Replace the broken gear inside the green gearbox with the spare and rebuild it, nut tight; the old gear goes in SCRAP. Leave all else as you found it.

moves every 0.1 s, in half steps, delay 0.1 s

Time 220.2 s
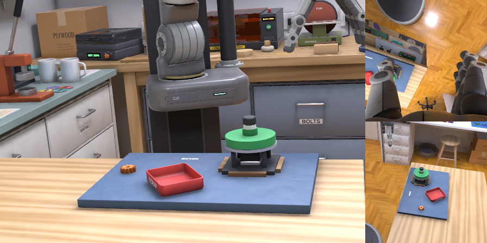C514 R584547613500600500600500508152t500408676i530590678m500590678r470590678e510456676

hold
Ri500503499r500503499
Ri500513494r500513494
Ri500520490r500520490
Ri500528482r500528482
Ri500522485r500522485
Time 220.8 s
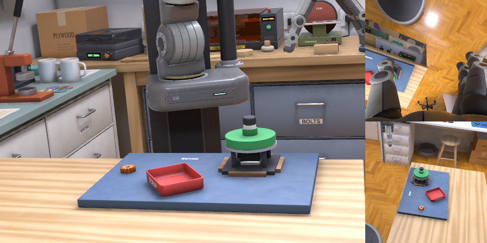C514 R584547613500600500600500508152t500408676i530605671m500590678r470605671e510456676

Ri500515489r500515489
Ri500507494r500507494
hold
Rt500501500i500501499m500499500r500501499
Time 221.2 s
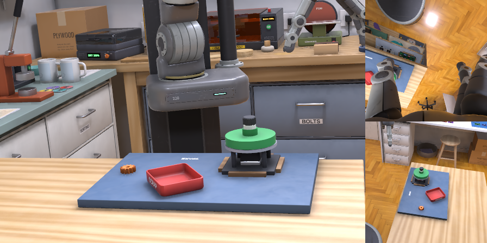C514 R584547613500600500600500508152t500407676i530622660m500590678r470622660e510456676

R493502493500510500500t500509500m500491500
R482504481500528500500t500512500m500488500
R462508463500554500500t500511500m500489500
R444514444500582500500t500509499m500490499
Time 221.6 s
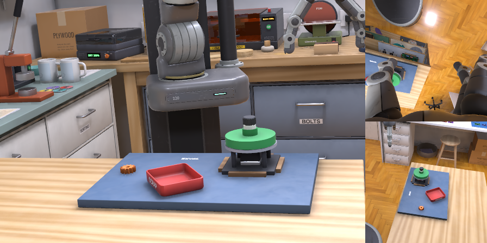C514 R581548610500600500600500492140t500417677i530622659m500580679r470622659e510456675

R434518433500598500500t500508499m500489499
R430518428500602500500t500507500m500489500
R430518428500604500500t500506500m500488500
R429518429500604500500t500507500m500488500
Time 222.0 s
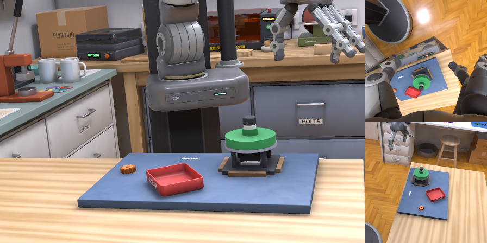C514 R565552593500600500560500420116t500426676i530623659m500566678r470623659e509457670

R429520429500604500500t500508500m500488500
R429520429499604502500t500508500m500488500
R432518429497604501500t500509500m500488499
R430520428497604501500t500509499m500488494
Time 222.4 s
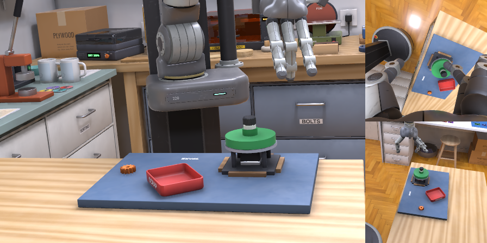C514 R551556579500600501493501400096t500433676i530623659m500553678r470623659e509459665

R429520429500602500500t500509500m500488489
R431522430500602500500t500510500m500487484
R443520441499588502500t500510500m500489488
R458518458497566501500t500510499m500490493
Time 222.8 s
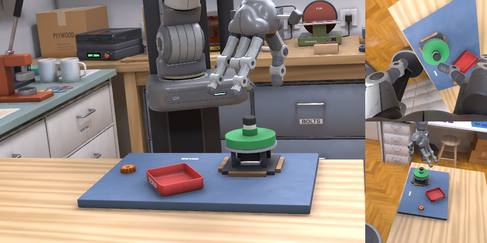C514 R535561562500600501420501440066t500445676i530623659m500534663r470623659e510464653

R477512477497538501500t500511493m500490498
R491504492499514502500t500512488m500494499
Rt500512484m500495499
Rt500512487
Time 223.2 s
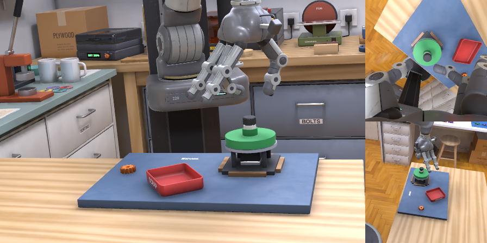C514 R532563559500600501411500455045t500458668i530623659m500526660r470623659e511465651

Rt500509492m500498500
Rt500507497
R500500500500506500500t500505500
R497504501500522500500t500505501
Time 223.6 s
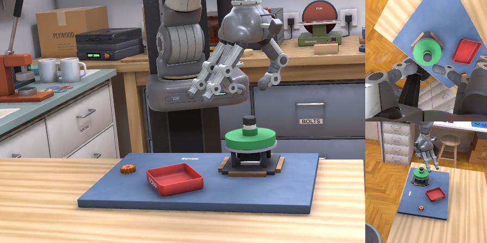C514 R532563559500600500411500455032t500469657i530623659m500524660r470623659e511465651

R494508501500542500500m500499499
R493512503500570500500t500505499i500500499m500495498r500500499
R493514503500592500500t500499500i500502498m500499500r500502498
R493518503500600500500t500502499i500501499m500495499r500501499
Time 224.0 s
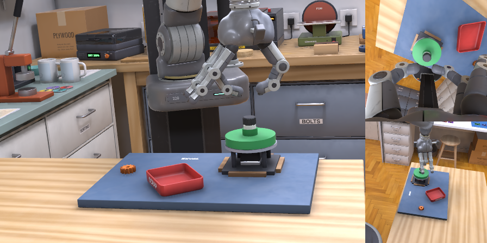C514 R530565559500600501400500496025t500474658i530621660m500522659r470621660e512465651

R493518503500602500500t500501500i500505496m500502501r500505496
R497516501499602502500
R500516500499600502500
R502518501500598500500
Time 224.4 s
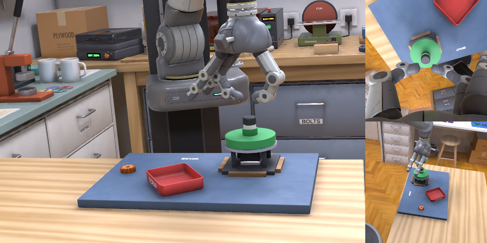C514 R530569560500600500433500574025t500474658i530624657m500522660r470624657e517466652

R502518501500600500500
R502516501500602500500
R502516501499604502500
R500516500499584502500e544514503
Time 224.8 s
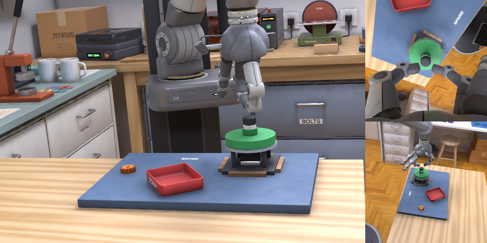C514 R530573560500600500506500600025t500474658i530625657m500523660r470625657e523468652

R500510500500554500500e563522506
R502506501500534500500e575528506
R502504501500530500500e575532506
R500506500500530500500e574540504
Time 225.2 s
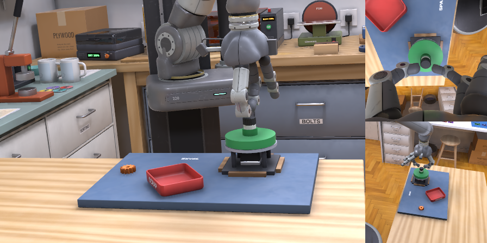C514 R530575560500600500539500592025t500474658i530625657m500523660r470625657e538474653

R498506499500530500500e573546503
R500506500500530500500e572550500
R500506500500534500500e577564496
R500506500500536500500e579578493
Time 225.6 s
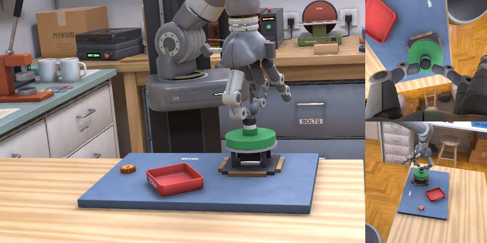C514 R530576560501600500561500579025t500474658i530625657m500523660r470625657e555486653

R501504498499526502500e554560495
hold
hold
hold
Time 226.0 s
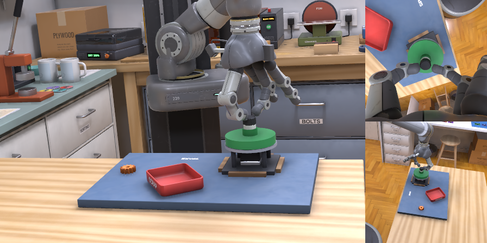C514 R530576560500600499570500572025t500474658i530625657m500523660r470625657e562493653

R500502500500498500500t500503500m500498500e504506498
R499502502500496500500t500505500m500495500e509512497
Re509514497
R500500500500498500500t500499500m500495500e509514497
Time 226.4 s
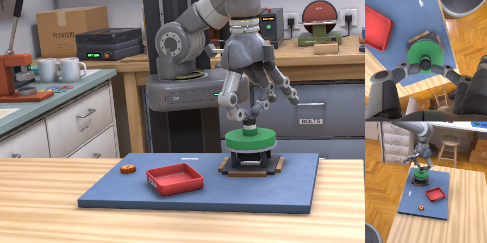C514 R530576560500600499568500573019t500477658i530625657m500520660r470625657e563495653

R502500501500496500500t500499500m500499500e509514497
R500502500500490500500t500506496i500497502m500489494r500497502e508512496
R499500502500482500500t500514492i500494505m500479487r500494505e505510496
R497500501500472500500t500519489i500493506m500472481r500493506
